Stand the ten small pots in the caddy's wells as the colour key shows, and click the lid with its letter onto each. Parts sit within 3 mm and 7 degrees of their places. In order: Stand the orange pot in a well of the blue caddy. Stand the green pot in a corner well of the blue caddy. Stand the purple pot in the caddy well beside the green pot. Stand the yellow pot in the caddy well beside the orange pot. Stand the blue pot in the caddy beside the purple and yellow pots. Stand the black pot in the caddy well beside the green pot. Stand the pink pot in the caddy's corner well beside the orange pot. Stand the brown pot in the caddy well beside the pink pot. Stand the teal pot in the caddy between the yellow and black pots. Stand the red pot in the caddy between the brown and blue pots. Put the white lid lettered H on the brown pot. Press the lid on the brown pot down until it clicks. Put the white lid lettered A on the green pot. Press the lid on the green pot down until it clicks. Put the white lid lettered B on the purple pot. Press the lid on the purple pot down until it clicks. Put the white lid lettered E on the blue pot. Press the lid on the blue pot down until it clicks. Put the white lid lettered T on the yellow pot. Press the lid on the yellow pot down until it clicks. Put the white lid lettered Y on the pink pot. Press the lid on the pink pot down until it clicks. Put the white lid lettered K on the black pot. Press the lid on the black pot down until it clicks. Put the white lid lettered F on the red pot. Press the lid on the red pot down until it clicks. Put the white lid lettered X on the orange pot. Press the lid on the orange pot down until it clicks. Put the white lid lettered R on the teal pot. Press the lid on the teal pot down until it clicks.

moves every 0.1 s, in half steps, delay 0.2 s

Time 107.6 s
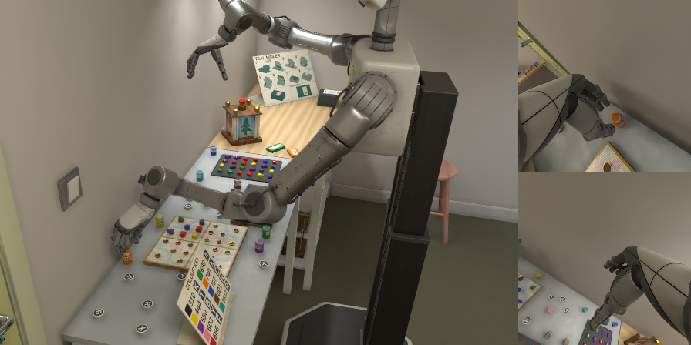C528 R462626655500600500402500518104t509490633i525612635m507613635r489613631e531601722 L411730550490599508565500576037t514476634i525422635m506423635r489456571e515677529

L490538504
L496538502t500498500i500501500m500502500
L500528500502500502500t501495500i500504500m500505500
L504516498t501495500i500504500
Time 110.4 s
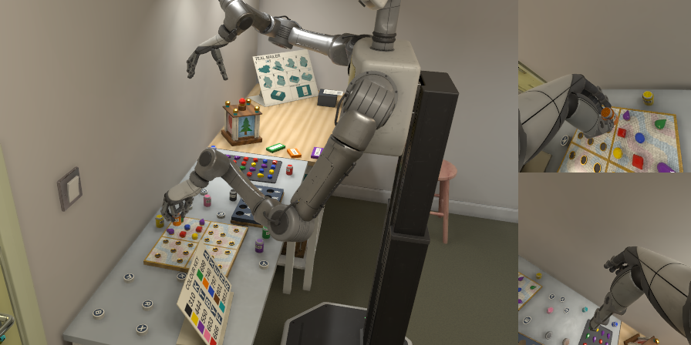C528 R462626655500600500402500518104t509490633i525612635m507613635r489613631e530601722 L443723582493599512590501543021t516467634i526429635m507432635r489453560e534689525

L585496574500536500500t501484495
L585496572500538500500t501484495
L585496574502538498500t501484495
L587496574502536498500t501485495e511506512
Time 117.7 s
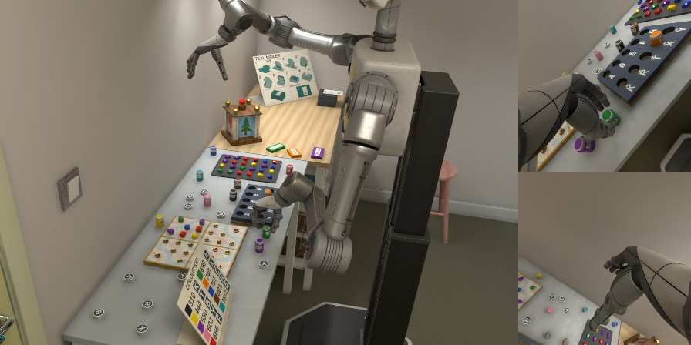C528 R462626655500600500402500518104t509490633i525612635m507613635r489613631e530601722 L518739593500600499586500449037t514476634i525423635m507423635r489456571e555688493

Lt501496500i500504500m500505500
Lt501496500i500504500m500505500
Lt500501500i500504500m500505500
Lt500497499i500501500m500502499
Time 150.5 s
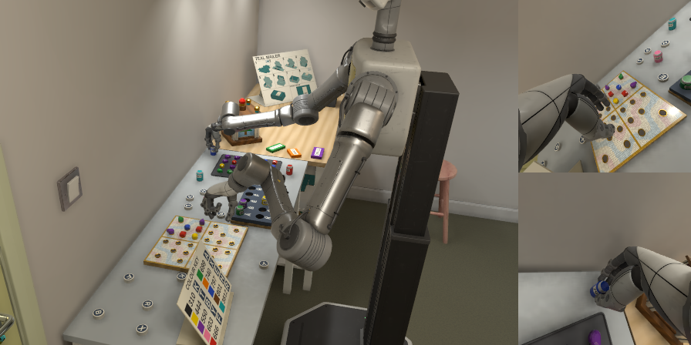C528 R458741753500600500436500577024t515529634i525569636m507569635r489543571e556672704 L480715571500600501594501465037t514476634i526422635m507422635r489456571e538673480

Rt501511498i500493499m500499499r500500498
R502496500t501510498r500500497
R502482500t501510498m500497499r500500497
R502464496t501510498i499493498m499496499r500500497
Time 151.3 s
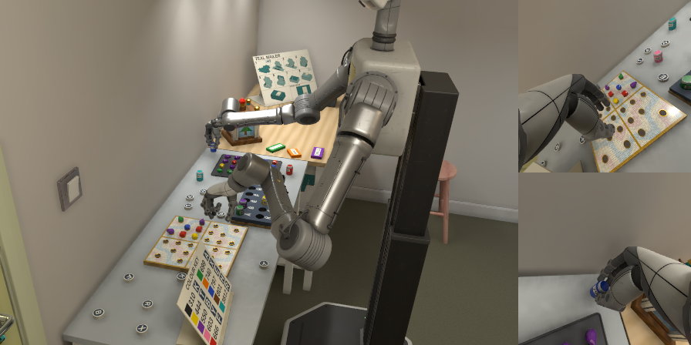C528 R458736752500600500436500577021t515530634i526568636m507568635r489543567e559672706 L480715571500600501594501465037t514476634i526422635m507422635r489456571e538673480

R540478400498478500500t501517495m500494498r500501497
R540488398498474500500t501517495
R539494396498472498500t501517496i498489497r500501498
R539496396498472498500t501516496
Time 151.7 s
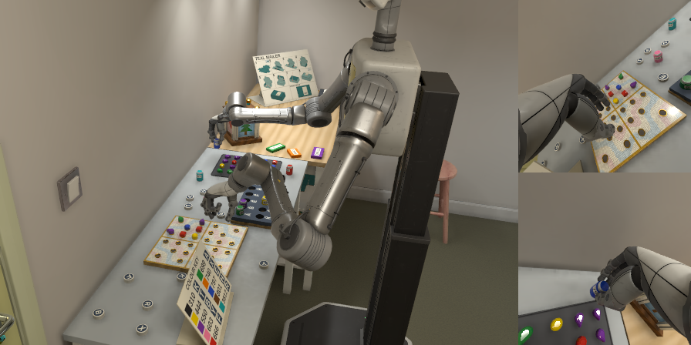C528 R464725736499600501429499570021t515531634i526568636m507567635r489544563e571676708 L480715571500600501594501465037t514476634i526422635m507422635r489456571e538673480

R539496396498472500500t501516495r500502499
R541496396498472500500t501516495e540512494
R541494396500472498500t501516495e534510494
R541494396500472498500t501516495e530510491
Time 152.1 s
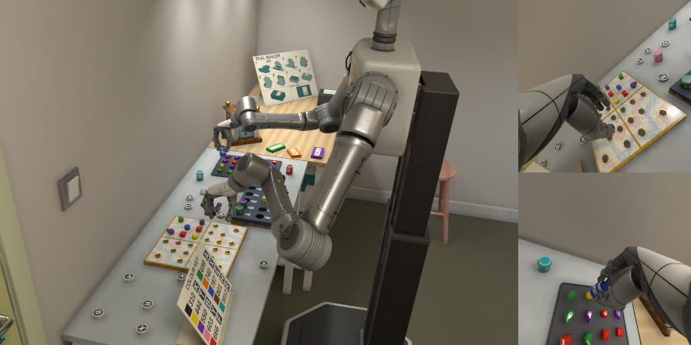C528 R472724714499600500416499554021t515531634i526568636m507567635r489546561e583681706 L480715571500600501594501465037t514476634i526422635m507422635r489456571e538673480

R539496396498472498500t501516495e528510489
R539496396498472500500t501516496e524510489
R541496396498472500500t501516496
R539496396498472500500t501516496
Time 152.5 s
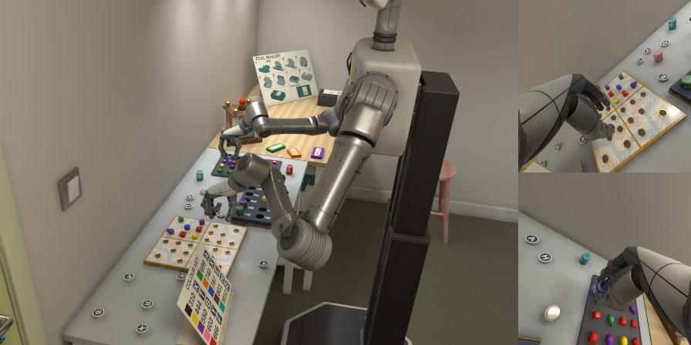C528 R481723692500600501407500536020t515531634i526568636m507567635r489547560e590683704 L480715571500600501594501465037t514476634i526422635m507422635r489456571e538673480

R539496396498472498500t501517495
R539496396498472498500t501517495
R540498400498476500500t501517495
R538502404498480500500t501516496
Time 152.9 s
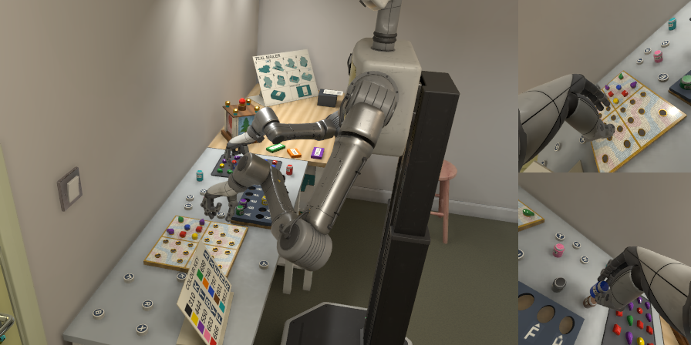C528 R489722670500600501401500516021t515531634i526568636m507567635r489547560e595686701 L480715571500600501594501465037t514476634i526422635m507422635r489456571e538673480

R534508418498486498500t501516496e503516472
R527510437t501516495e501514474
R516510459500498500500t501517495
R509508476t501517495
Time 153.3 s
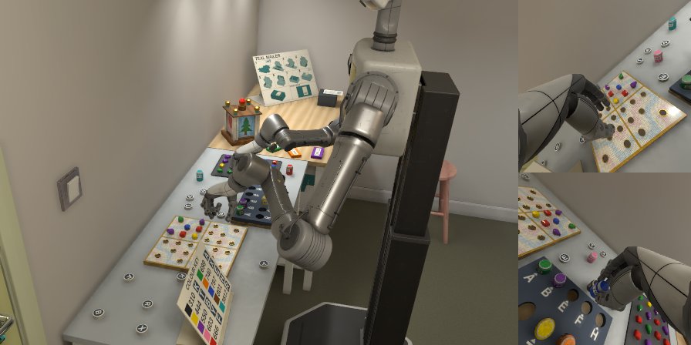C528 R497723650500600500400500501021t515531634i526568636m507567635r489547560e596689695 L480715571500600501594501465037t514476634i526422635m507422635r489456571e538673480

R506504490t501516496
R504500496t501516496
Rt501516495
Rt501517495
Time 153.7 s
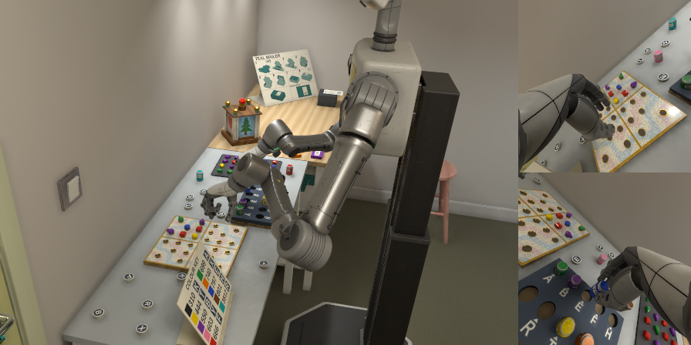C528 R499724644500600500400500501020t515531634i526568636m507567635r489547560e597691691 L480715571500600501594501465037t514476634i526422635m507422635r489456571e538673480

Rt501516495
Rt500516496
Rt500516496
Rt500516495i498489496
Rt500517495
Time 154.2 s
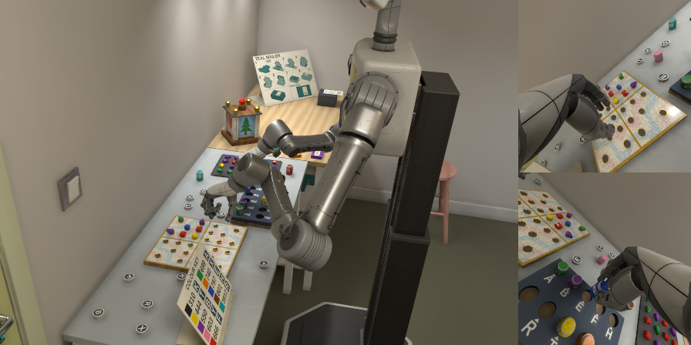C528 R499724644500600500400500501020t515531634i526568636m507567635r489547560e597691691 L480715571500600501594501465037t514476634i526422635m507422635r489456571e538673480

R502500500t500517495m500495498
R502508500t500517496
R502522498t500516496
R502532496t500517496
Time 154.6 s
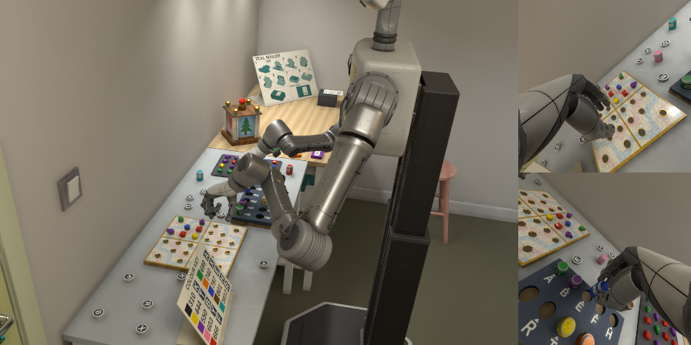C528 R499724644500600500400500501020t515530634i526568635m507567635r489547560e597691691 L480715571500600501594501465037t514476634i526422635m507422635r489456571e538673480

R502538496t500517495
R502534498t500517495
R502524500t500517495
R502518500t500517495
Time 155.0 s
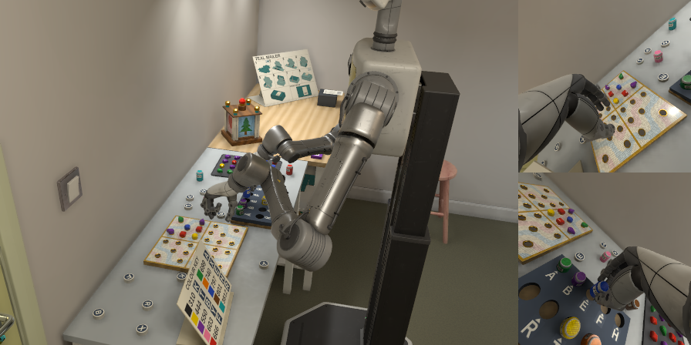C528 R499731643500600500400500501021t515530634i526568635m507567635r489547560e599692689 L480715571500600501594501465037t514476634i526422635m507422635r489456571e538673480

R502518502t500517495
R502516500t500517495
R502512500t500517495
R502508500t500517495
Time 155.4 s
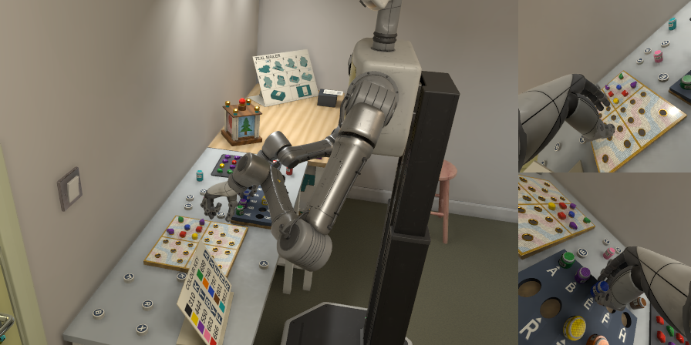C528 R499736643500600500400500501020t515531634i526568635m507567635r489547560e600692688 L480715571500600501594501465037t514476634i526422635m507422635r489456571e538673480

Rt500517495
R502500500t500517495
Rt500517495
Rt500517495
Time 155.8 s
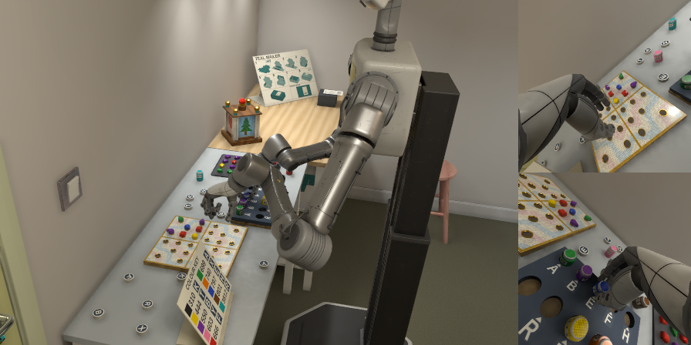C528 R499738643500600500400500501020t515530634i526568635m507567635r489547560e600693688 L480715571500600501594501465037t514476634i526422635m507422635r489456571e538673480

Rt500508498i499494498m500497499
R502498500t500499500i500499500m500499500
Ri500501500m500501500
hold
Rt500500499i500501500m500501500
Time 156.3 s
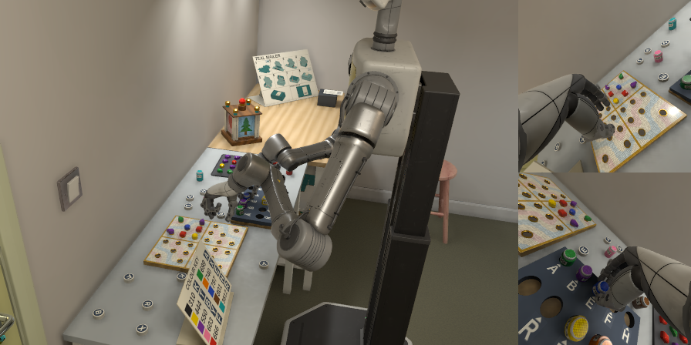C528 R499738643500600500400500501023t515529634i526568636m507567635r489547560e600693688 L480715571500600501594501465037t514476634i526422635m507422635r489456571e538673480

Rt500499500i500501500m500502500
Rt499495500i500505500m500506500
Rt499494500i499509500m500510500r500498505
Rt499496500i500507500m500507500r500497507
R502498502t500499500i500503500r500497507
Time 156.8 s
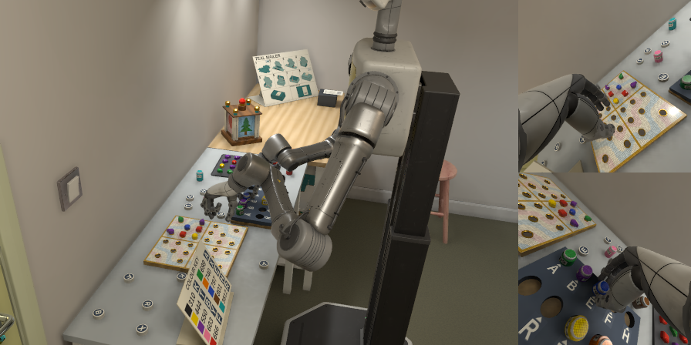C528 R499738643500600500400500501031t514526634i526573636m507573635r489547561e600693688 L480715571500600501594501465037t514476634i526422635m507422635r489456571e538673480

Rr500499505
R502500502t500501500r500500504
hold
hold
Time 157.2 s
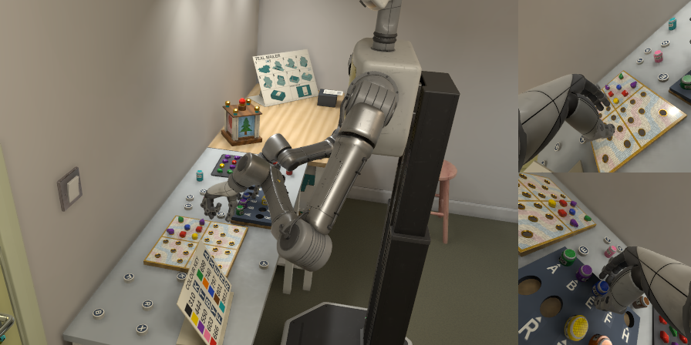C528 R499738643500600500400500501038t514523634i526578636m507578635r489543569e600693688 L480715571500600501594501465037t514476634i526422635m507422635r489456571e538673480

R502484500
R500468500
R498458504500494500500
R494454506500488500500e476484535
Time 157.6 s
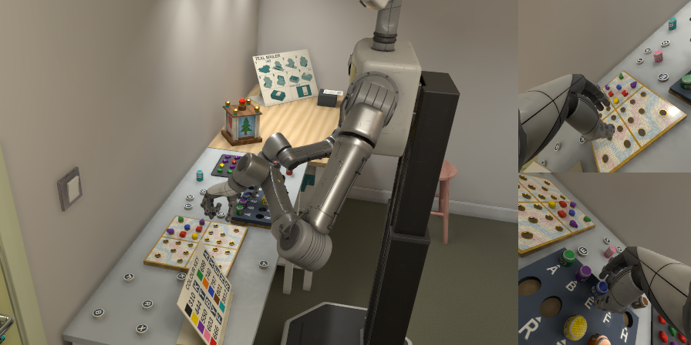C528 R499736643500600500400500501038t514524634i526578636m507578635r489543571e600693688 L480715571500600501594501465037t514476634i526422635m507422635r489456571e538673480

R489462513500480500500
R483476517500472500500
R479490519498466500500
R479500521498466500500
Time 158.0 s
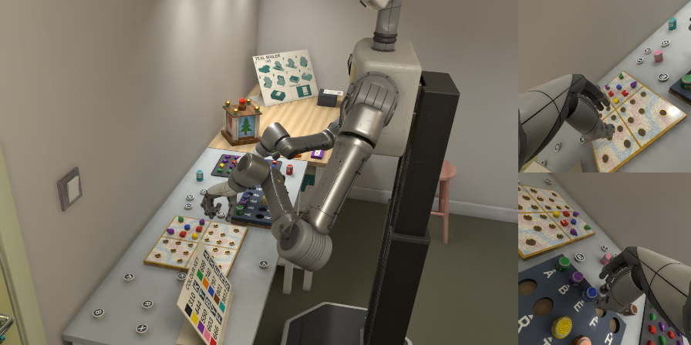C528 R497728645500600500401500489038t514524634i526578636m507578635r489543571e596689694 L480715571500600501594501465037t514476634i526422635m507422635r489456571e538673480

R479506523500466500500
R477508523500466500500
R475508523498470500500
R475508523498474500500
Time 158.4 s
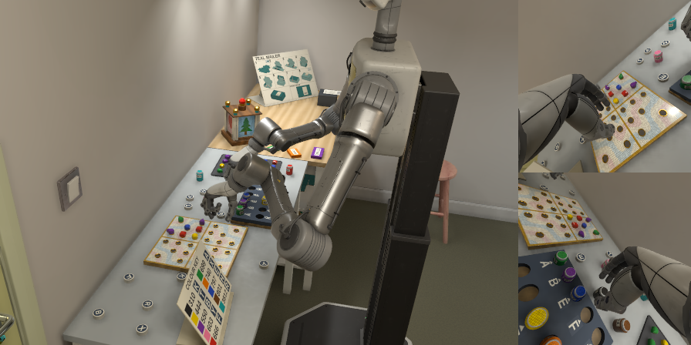C528 R492729650500600501407500464038t514524634i526578636m507578635r489544571e589681707 L480715571499600501594501465037t514476634i526422635m507422635r489456571e538673480

R481506519
R489502513500496500500
R496502506
R500500502
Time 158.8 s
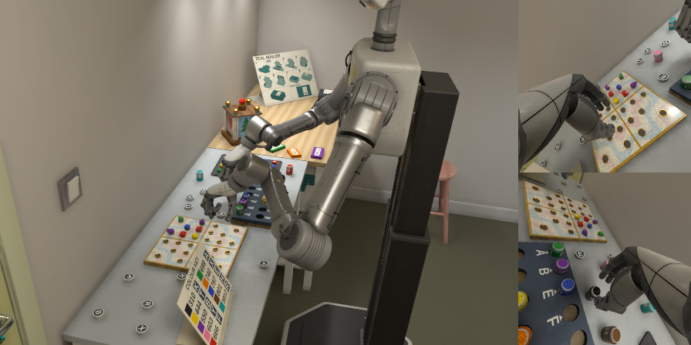C528 R487730654500600500413500451038t514524634i526578636m507578635r489544571e582674715 L480715571500600501594501465037t514476634i526422635m507422635r489456571e538673480

hold
hold
hold
R500516496
R500534494
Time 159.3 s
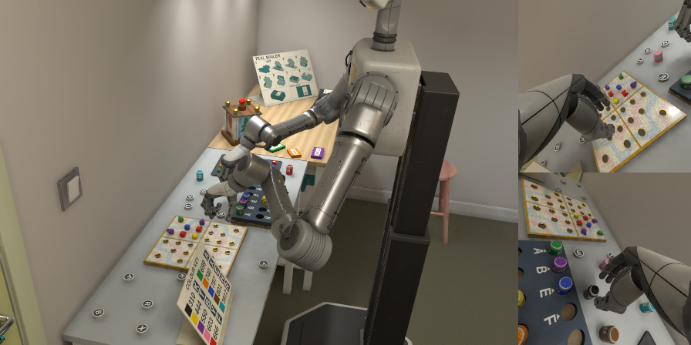C528 R486731655500600500413500450038t514524634i526578636m507578635r489544571e582673715 L480715571500600501594501465037t514476634i526422635m507422635r489456571e538673480

R500540496
R502538498t500502500i500497500m500499500
R502528498t501505500i500494500m500495500
R502516500i500494500
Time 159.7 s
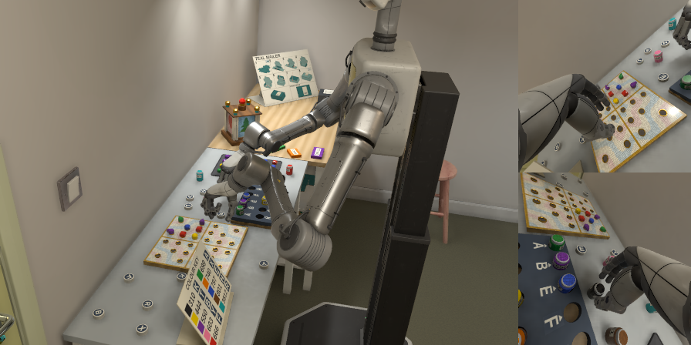C528 R486738654500600500413500450037t514524634i526578636m507578635r489544571e582676712 L480715571500600501594501465037t514476634i526422635m507422635r489456571e538673480

R502506500t501504500i500494500m500495500
R502502500t501504500i500494500m500495500
Ri500494499m500495500
Rt500499500i500499499m500495500
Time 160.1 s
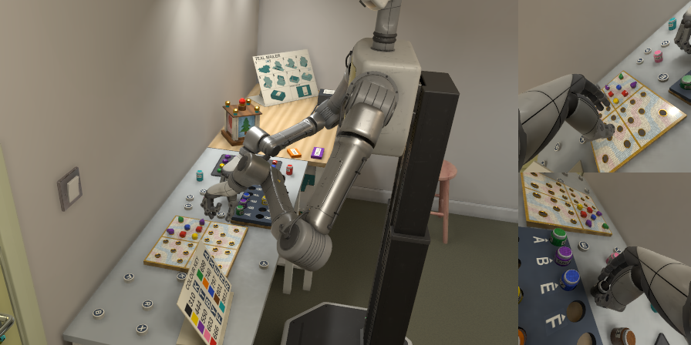C528 R486741654500600500413500450026t515529634i526570636m507572635r489544571e582677711 L480715571500600501594501465037t514476634i526422635m507422635r489456571e538673480

Rm500495500
Rt501507498i499496499m500499499
Rt501514497i499493499m500498498r500500497
Rt501513497
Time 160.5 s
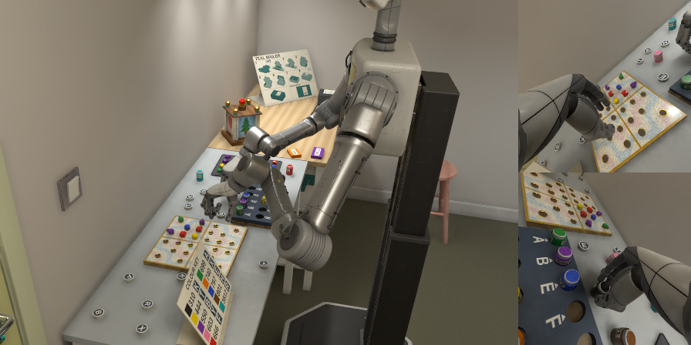C528 R486741654500600500413500450024t515528634i526569635m507567636r489544571e582677711 L480715571500600501594501465037t514476634i526422635m507422635r489456571e538673480

R502496500t501513497i499493498m500496498r500500497
R502482500t501512497r500500497
R502466498t501512497i498492497r500500497
R508444490t501512497i498492498r500500497
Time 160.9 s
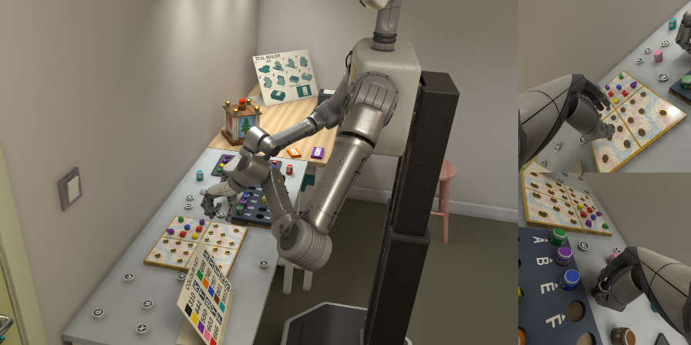C528 R486741654500600500413500451021t515530634i526568636m507568635r489544568e582677711 L480715571500600501594501465037t514476634i526422635m507422635r489456571e538673480

R517430477t501512497r500501497
R534436452t501513497m499495499r500501497
R551454430t501515496i499491497m499495498r500501497
R560470415t501516496i499490497m500494498
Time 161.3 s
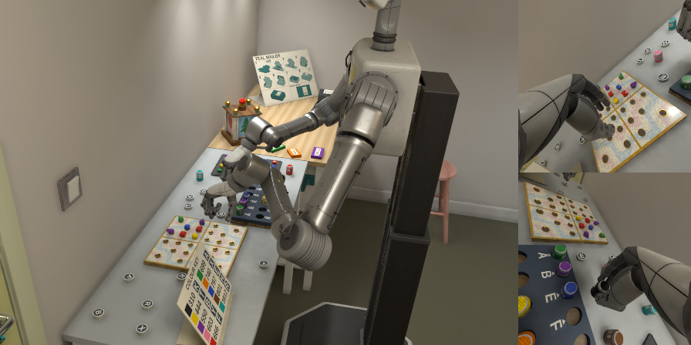C528 R488729650500600500413500451021t515530634i526568636m507568635r489544564e582675713 L480715571500600501594501465037t514476634i526422635m507422635r489456571e538673480

R562482413t501517496r500501498
R560492413t501517495i498490497
R558498417t501517495r499502499
R549502430t501517496
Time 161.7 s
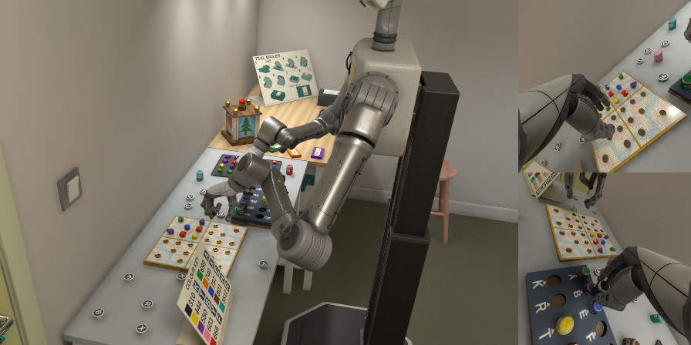C528 R501723632500600500413500451021t515531634i527568636m507568635r489545561e586682706 L480715571500600501594501465037t514476634i526422635m507422635r489456571e538673480

R540506446t501516496
R526508465t501516496
R517508479t501514496i498491497m499495498
R508504492t501511497i498492498m499496499
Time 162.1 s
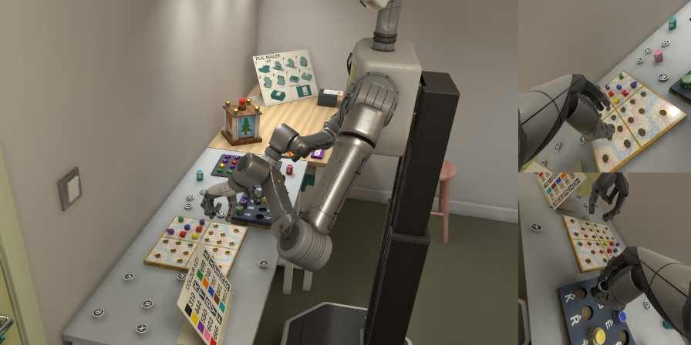C528 R511724619500600500413500451021t515531634i526568636m507568635r488547560e591689695 L480715571500600501594501465037t514476634i526422635m507422635r489456571e538673480

R504502498t501511497
Rt501512497
Rt501512497
R502498500t500512497
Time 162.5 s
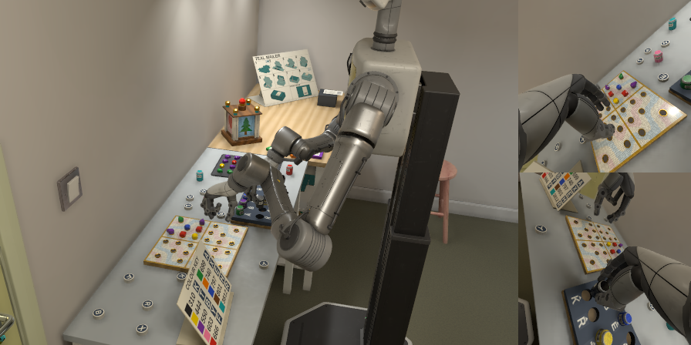C528 R512725617500600500413500451021t515530634i526568636m506568635r488547560e592690693 L480715571500600501594501465037t514476634i526422635m507422635r489456571e538673480

Rt500512497
Rt500512497
Rt500512497
R502500500t500512497
R502514498t500511497i499491497
R504528494t500511497
R504536494t500512497
R504536496t500512497m500497499
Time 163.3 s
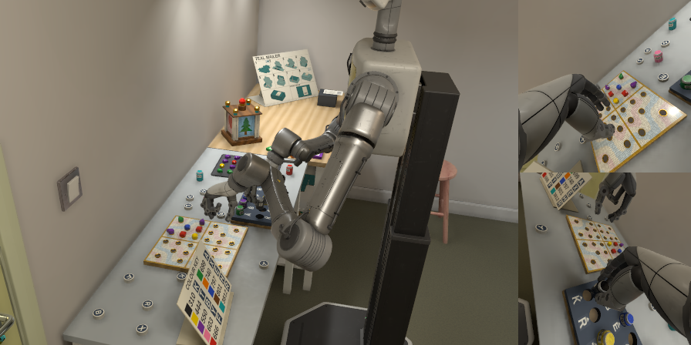C528 R512727616500600500413500451021t515530634i526568636m506568635r488547560e592690693 L480715571500600501594501465037t514476634i526422635m507422635r489456571e538673480

R504530500t500512497
R502522502t500512497e502498504
R502518502t500512497
R502516502t500509498i499494498m500498499
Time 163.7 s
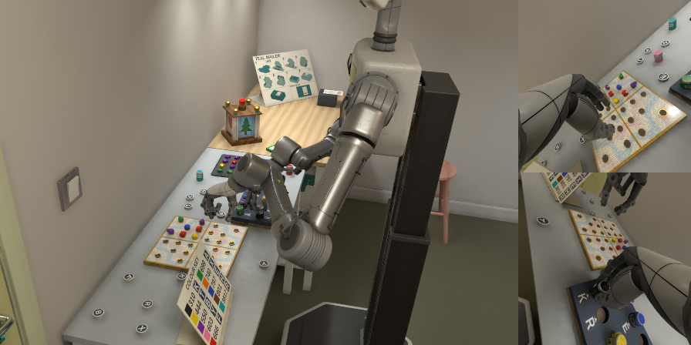C528 R512734615500600500413500451021t515530634i526568636m506567635r488547560e595691691 L480715571500600501594501465037t514476634i526422635m507422635r489456571e538673480

R502514500t500503500i500498500m500499500
R502510500t500499500i500501500m500501500
R502506500
Ri500501500m500501500
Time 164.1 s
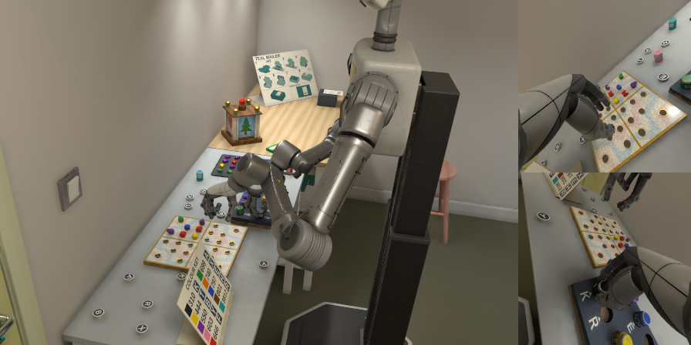C528 R512738616500600500413500450023t515529635i526568636m506568635r488547560e595691691 L480715571500600501594501465037t514476634i526422635m507422635r489456571e538673480

Rt500499500i500501500m500501500
Rt500497500i500503500m500504500
Rt499493500i500508500m500508500r500498503
Rt499495500r500499505
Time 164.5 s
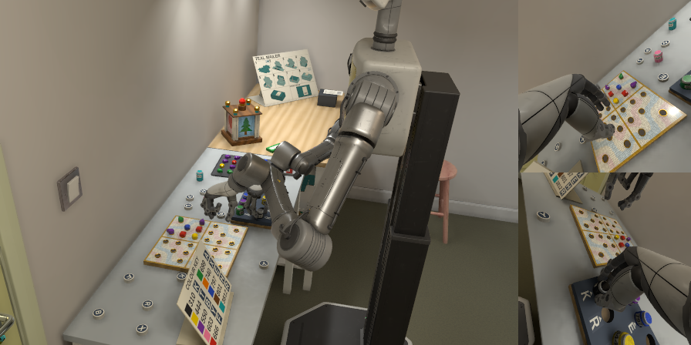C528 R512739616500600500413500451026t515528634i526570636m506569635r488547560e595691691 L480715571500600501594501465037t514476634i526422635m507422635r489456571e538673480

Rt500498500i499505500r501499506
Rt500501500r501499506
R502486500r500499505
R500470502r500498504
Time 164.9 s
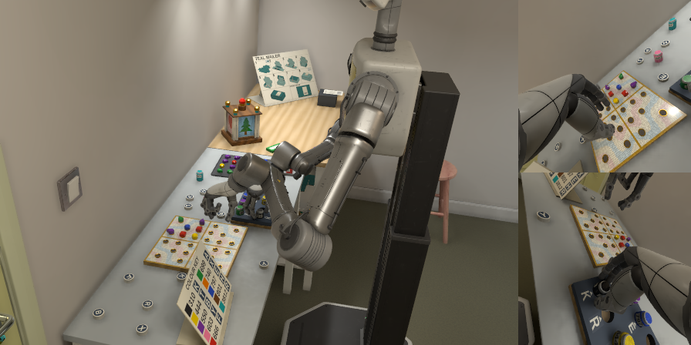C528 R512739616500600500413500451038t514523634i526577636m506577635r489545566e595691691 L480715571500600501594501465037t514476634i526422635m507422635r489456571e538673480

R488456509
R471444517
R445452530500504500500m501501500r500500501
R424472541500508500500
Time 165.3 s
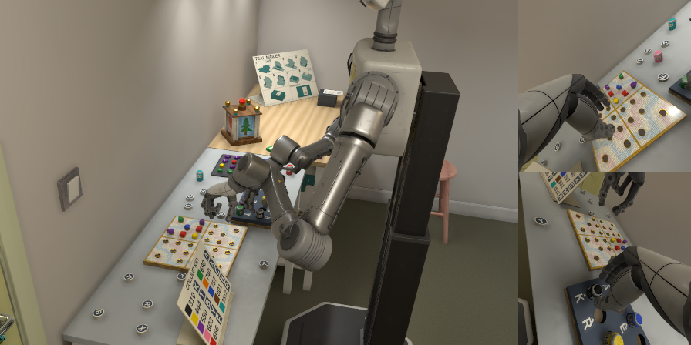C528 R510732617500600500413500451038t514523634i525578636m506577635r489543571e593691692 L480715571499600501594501465037t514476634i526422635m507422635r489456571e538673480

R414488548500510500500
R412496548500512500500
R410500548500512502500
R412502548500510502500e442480509
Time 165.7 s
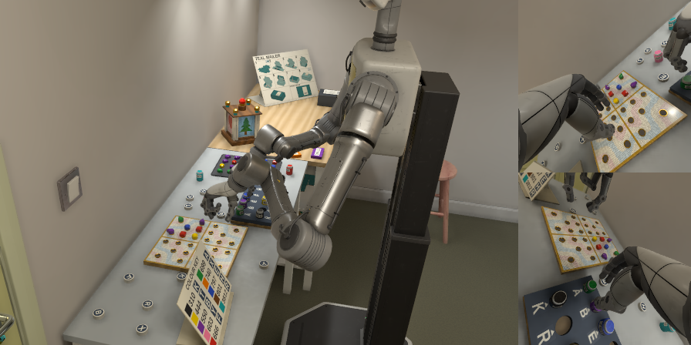C528 R494727626501600500410500456038t514523634i525578636m507578635r489543571e582687695 L480715571500600501594501465037t514476634i526422635m507422635r489456571e538673480

R416504548500510502500
R418506548500510502500
R430510539500508500500
R445512530
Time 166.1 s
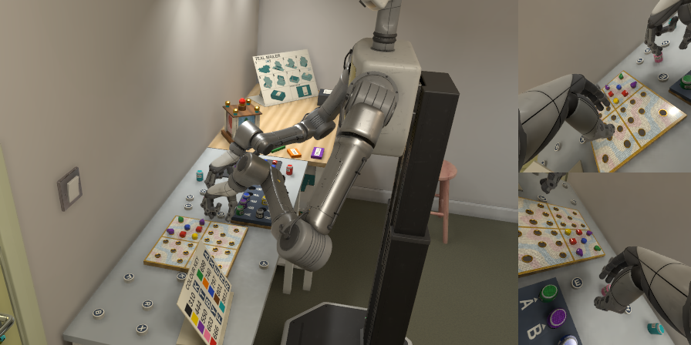C528 R476727635500600500407500462038t514523634i525578636m507578635r489543571e570683697 L480715571499600501594501465037t514476634i526422635m507422635r489456571e538673480

R465510520500502502500
R481506513
R492504506
hold
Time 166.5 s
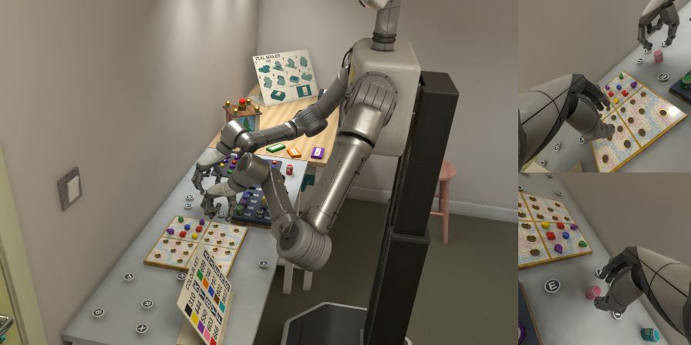C528 R463730642501600499406500466038t514524634i525578636m507578635r489543571e562681696 L480715571500600501594501465037t514476634i526422635m507422635r489456571e538673480

hold
R500498500
hold
R502498500
hold
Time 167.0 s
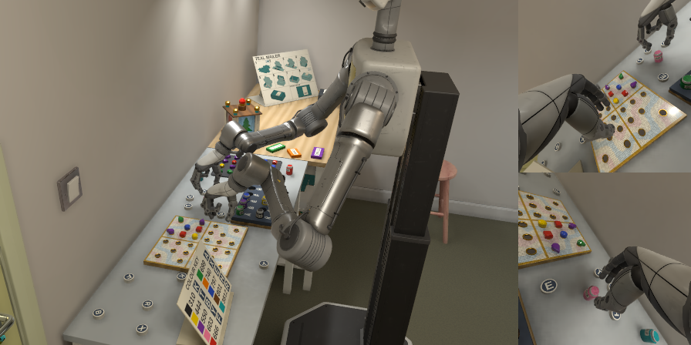C528 R462731642500600500406500466038t514524634i525578636m507578635r489543571e562680696 L480715571500600501594501465037t514476634i526422635m507422635r489456571e538673480

hold
R502516498
R502534496
R502540496
R502538498t500503500i500497500m500498500
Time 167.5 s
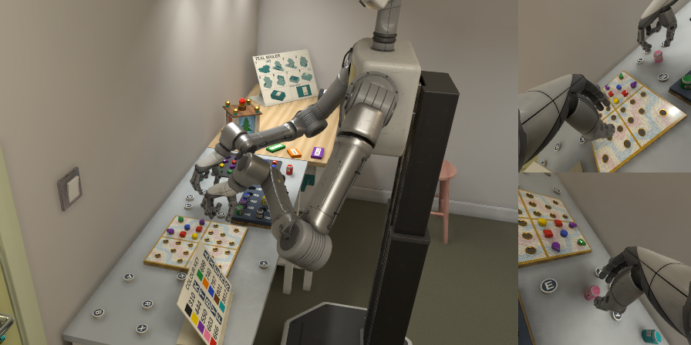C528 R462733642500600499406500466038t514524634i525578636m507578635r489543571e562681696 L480715571500600501594501465037t514476634i526422635m507422635r489456571e538673480

R502528500t501506500i500494500m500495500
R502516500t501506500i500494500m500495500
R502506500t501505500i500494500m500495500
Rt501505500i500494500m500495500
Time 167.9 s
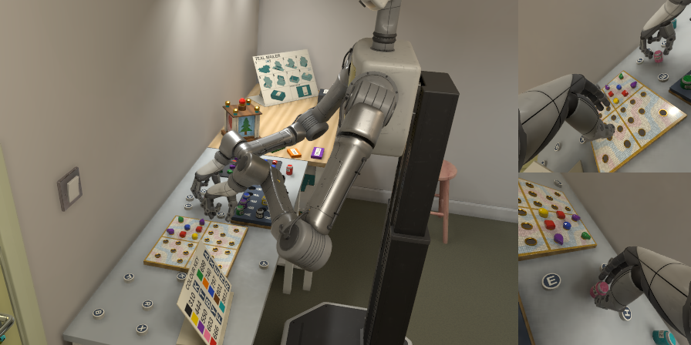C528 R462740642500600499406500466030t515528634i525573636m507575635r489543571e563683693 L480715571500600501594501465037t514476634i526422635m507422635r489456571e538673480

Rt500502500i500494500m500495500
Ri500497499m500499499
Rt501508497i499496498m499497498r500500499
Rt502516496i499494498m499495498r500500497
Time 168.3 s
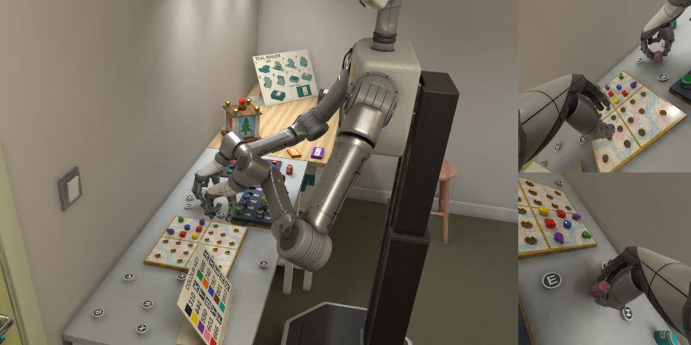C528 R462741641500600500406500466024t515529635i526569636m507570636r489543571e563683692 L480715571500600501594501465037t514476634i526422635m507422635r489456571e538673480

Rt502520494i499491497m499493497
Rt502518495i499490497r500500497
R502496500t501517495i498489497m500492497r500500497
R502484500t501517495m500493498r500500497
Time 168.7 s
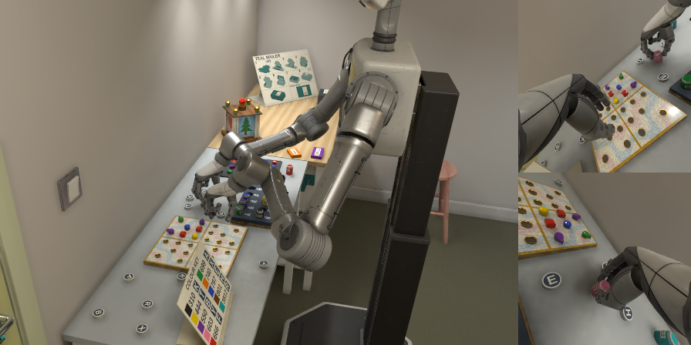C528 R462741641500600500406500466021t516532634i526569636m506569635r489543569e563683692 L480715571500600501594501465037t514476634i526422635m507422635r489456571e538673480

R502468502t501517495r500500497
R510446504t501517495r500501497
R524432507500502500500t501517495r500501497
R551440520t501517495r500501497
